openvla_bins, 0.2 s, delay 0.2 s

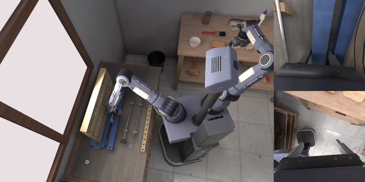R 701 -295 1331, 9 45 89, 98 -22 1, 110. L -165 214 1583, 9 45 89, -98 -11 16, 58. Base. Camera 1517, -9 -45 -89

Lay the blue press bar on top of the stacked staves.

128 128 128 128 128 128 255 128 128 128 128 128 128 48 128 128 128
